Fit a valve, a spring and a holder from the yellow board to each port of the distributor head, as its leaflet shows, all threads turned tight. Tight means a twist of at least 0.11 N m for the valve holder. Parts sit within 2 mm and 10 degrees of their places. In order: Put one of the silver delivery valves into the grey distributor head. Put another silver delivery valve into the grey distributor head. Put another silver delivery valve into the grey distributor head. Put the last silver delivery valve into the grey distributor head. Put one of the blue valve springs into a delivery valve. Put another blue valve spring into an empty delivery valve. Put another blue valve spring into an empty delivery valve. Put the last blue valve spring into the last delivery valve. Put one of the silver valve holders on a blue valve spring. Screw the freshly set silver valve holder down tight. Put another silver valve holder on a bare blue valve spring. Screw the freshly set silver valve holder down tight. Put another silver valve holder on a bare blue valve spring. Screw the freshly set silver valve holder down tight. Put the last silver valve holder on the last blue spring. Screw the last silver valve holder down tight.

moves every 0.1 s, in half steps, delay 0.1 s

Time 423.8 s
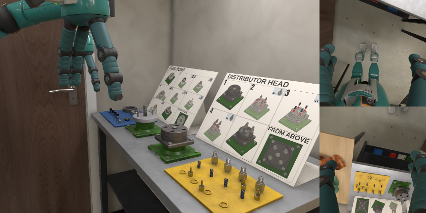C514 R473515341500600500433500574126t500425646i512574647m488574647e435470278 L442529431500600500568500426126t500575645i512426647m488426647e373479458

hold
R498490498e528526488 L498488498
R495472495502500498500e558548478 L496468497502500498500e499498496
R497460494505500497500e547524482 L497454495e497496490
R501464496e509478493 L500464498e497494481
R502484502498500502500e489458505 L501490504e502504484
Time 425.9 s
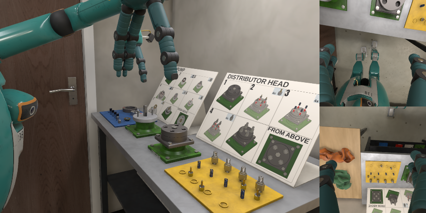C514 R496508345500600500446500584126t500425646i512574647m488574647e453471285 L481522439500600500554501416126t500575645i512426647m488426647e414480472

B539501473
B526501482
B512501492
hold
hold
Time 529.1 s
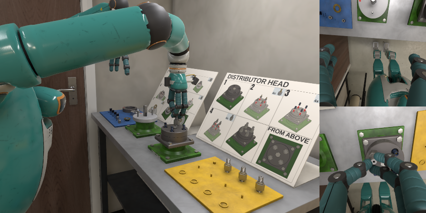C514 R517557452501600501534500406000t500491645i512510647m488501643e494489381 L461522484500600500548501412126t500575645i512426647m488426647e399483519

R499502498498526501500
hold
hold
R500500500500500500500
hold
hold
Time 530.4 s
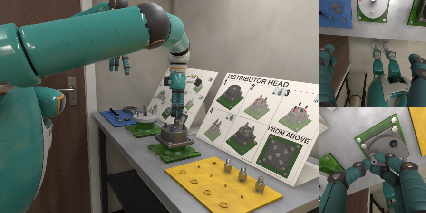C514 R517557452500600500504500400000t500489645i512511647m488502643e493489382 L461522484500600501548501412126t500575645i512426647m488426647e399483519

Rt500494500i500505500m500509502
Rt500496500m500509502
Ri500501499m500508502
Rt500499500m500506502
R500500500500496500500
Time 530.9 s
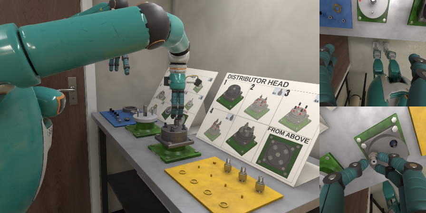C514 R517558452500600500504500400013t500484645i512516647m488512645e493489382 L461522484500600501548501412126t500575645i512426647m488426647e399483519

R499498496500462500500
R499498494500420500500
R499500494500396498500m500501500
R501500494502390499500e506506491
R503498495502390499500
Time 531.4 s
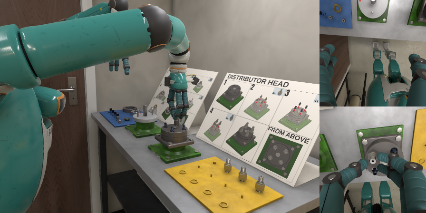C514 R517557451500600500550500413015t500483645i512516646m488515646e495491380 L461522484500600500548501412126t500575645i512426647m488426647e399483519

R503498497500390498500
R503502497500388500500
R506500499500388500500e502508499
R507500497500390498500
R506500499500390498500
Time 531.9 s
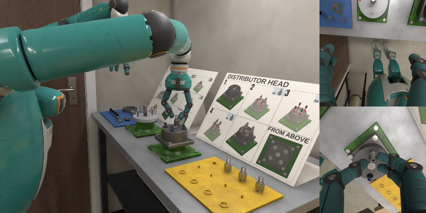C514 R518557450500600500600500498015t500483645i512516646m488516646e496494379 L461522484500600500548501412126t500575645i512426647m488426647e399483519

R506500501500388498500
R505500503500388498500e499506504
R503500503500390498500
R503500505500390498500
R503502505500388500500
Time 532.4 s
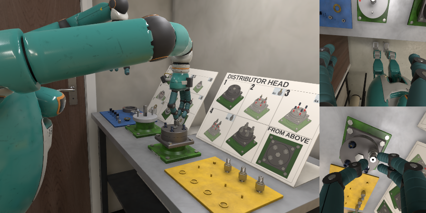C514 R519557450501600500554500584015t500483645i512516646m488516646e496496379 L461521484500600501548501412126t500575645i512426647m488426647e399483519

R503500505500388500500e498506508
R501500504500388498500
R499500506502390499500
R499500506500390498500e497504505
R499500506500388498500
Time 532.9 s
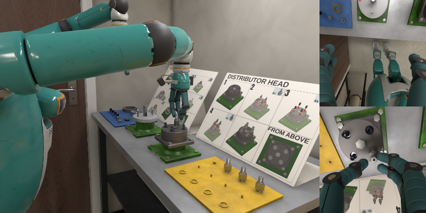C514 R520557452500600500456500590015t500483645i512516646m488516646e496499381 L461522484500600500548501412126t500575645i512426647m488426647e399483519

R497498505500388498500
R495502503500390500500
R495500503500390498500e500500502
R496500501500388498500
R494500499500388498500
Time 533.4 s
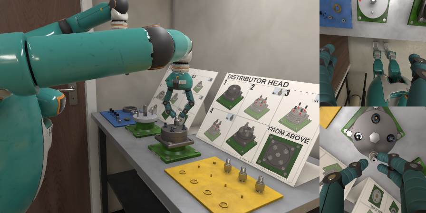C514 R519557453500600500400500510015t500483645i512516646m488516646e496500382 L461522484500600500548501412126t500575645i512426647m488426647e399483519

R494502499500390498500
R496502499500390498500e503502497
R496500499500392500500t500502500i500498500m500498500
R497500497500426500500t500505500i500496500m500495500
R499500498500468500500
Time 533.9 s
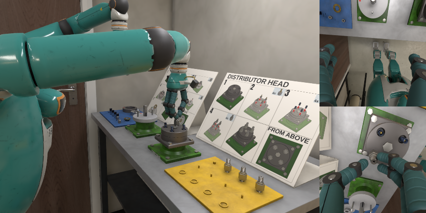C514 R517558453500600500440500420015t500483645i512515646m488515646e496501381 L461522484500600500548501412126t500575645i512426647m488426647e399483519

Rt500505500i500496500m500495500
Rt500505500i500496500m500495500
Rt500501500i500496500m500495500
Rt500499500i500501500m500495500
Rt500503499i500499500m500499500
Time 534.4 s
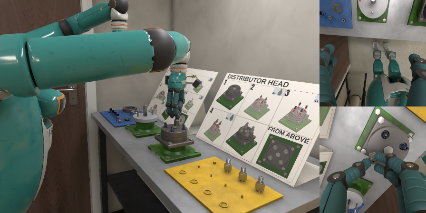C514 R517558452500600500452500413004t500489646i512511647m488508647e496502381 L461521484500600501548501412126t500575645i512426647m488426647e399483519

Rt500509497i500495498m500497498
Rt500514494i500490496m500494496
R500500500500504500500t500512495i500491496
R500500500500540500500i500491496m500496498
R502500500500586500500t500511495i500490496m500497499e498492501
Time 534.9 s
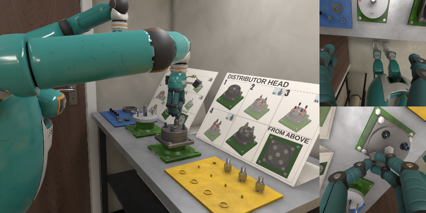C514 R517558453500600500448500415000t500491645i512511646m488502643e496502381 L461522484500600500548501412126t500575645i512426647m488426647e399483519

R504500501500612502500t500512494i500489496m500497499
R504500501500620502500
R504502501500620502500t500512494i500488495m500497499e498494501
R504500501500620502500
R504500501500620502500
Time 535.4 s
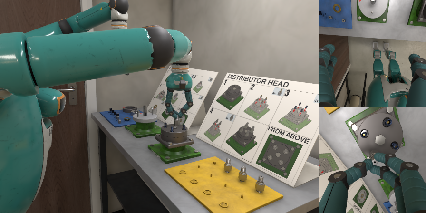C514 R519558452500600500400500501000t500492645i512511646m488501643e496501382 L461521484500600501548501412126t500575645i512426647m488426647e399483519

R504500499500618502500e500494498
R504500499500618500500
R504500499500620500500
R504500499500620500500e501490496
R505500497500620500500
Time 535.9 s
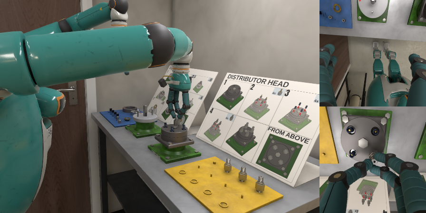C514 R519558451500600500455500589000t500492645i512511646m488501644e496499381 L461521484500600501548501412126t500575645i512426647m488426647e399483519

R503500497500620500500
R503500497500620500500e499490494
R503500497500620502500
R503500497500620502500
R503500497500622500500e499488496
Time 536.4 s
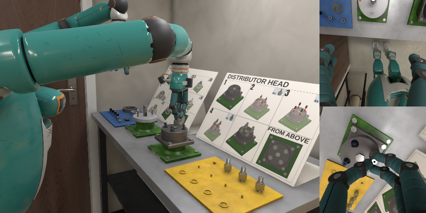C514 R518558450499600500559500581000t500492645i512510646m488501643e496497380 L461521484500600501548501412126t500575645i512426647m488426647e398483519

R500500498498622500500
R500500498498620500500
R500500498500620500500e499486498
R500500498500620500500
R500500498500620502500
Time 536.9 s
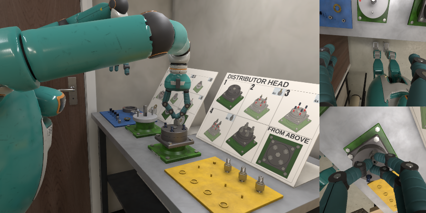C514 R517558451500600500599500484000t500492645i512510646m488501643e496494379 L461522484500600500548501412126t500575645i512426647m488426647e398483519

R500500500498620501500e495486505
R498502500498620501500
R500502500498620501500
R500500500500618502500e492486506
R498502500500580502500
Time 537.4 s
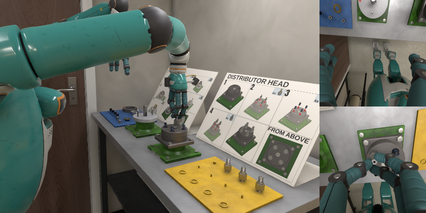C514 R517558452500600500530500405000t500492645i512510646m488501643e494491381 L461522484500600500548501412126t500575645i512426647m488426647e399483519

R499500498500534500500
hold
hold
R500500500500500500500
hold
hold
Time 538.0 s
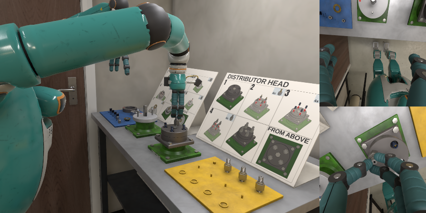C514 R517558452501600501505501400000t500492645i512510646m488501643e493490382 L461522484500600500548501412126t500575645i512426647m488426647e399483519

R499500498
R500500500
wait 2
Rt500511495i500487494
hold
Rt500506497i500493497m500498499
Rt500501500i500499500m500499500
Rt500499500i500501500m500501500
Rt500497500i500503500m500503500
Rt500496500i500504500m500505500
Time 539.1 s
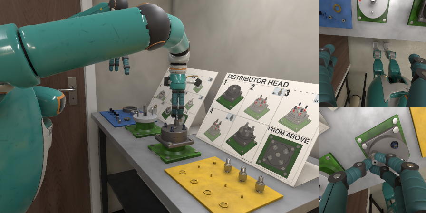C514 R517558452501600501505501400000t500491645i512511647m488501644e493490382 L461521484500600501548501412126t500575645i512426647m488426647e398483519

Rt500494500i500506500m500509501
Ri500506500m500510502
Rt500496500i500502500m500509502
Ri500499500m500507502
hold
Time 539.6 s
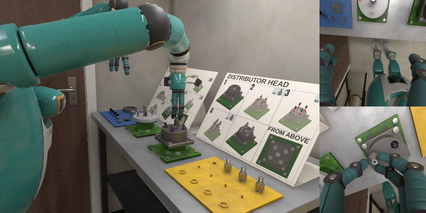C514 R517558452501600501505501400013t500484645i512518646m488511645e493490382 L461522484500600500548501412126t500575645i512426647m488426647e398483519

R500500498500478500500
R497498493498436500500
R498498491498404500500
R500498492500390500500e506506491
R501500494502388499500e506506491
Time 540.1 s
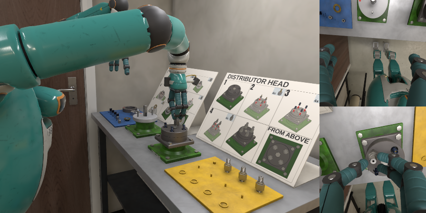C514 R517557451500600500544500410015t500483645i512516646m488515646e494491381 L461522484500600500548501412126t500575645i512426647m488426647e398483519

R503500497502390499500
R505500495500390498500
R507502497500390498500e504510499
R506500499500388498500
R506498499500388498500
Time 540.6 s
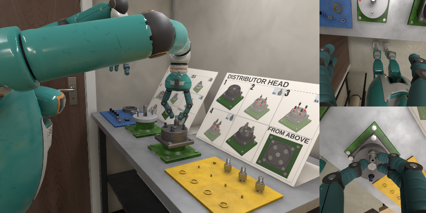C514 R518558450500600500600500491015t500483645i512516646m488515646e496494379 L461522484500600500548501412126t500575645i512426647m488426647e398483519

R504500499500390500500e501508502
R506500501500390500500
R505500503500388498500
R503500505500388498500
R503500505500390498500e499506506
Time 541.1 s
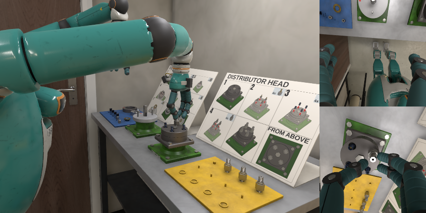C514 R519558450500600500560500580015t500483645i512516646m488515646e496497379 L461522484500600500548501412126t500575645i512426647m488426647e399483519

R503500505500390498500
R501500504500388498500
R499502506500388500500e497506505
R499500506500390500500
R499500506502390499500
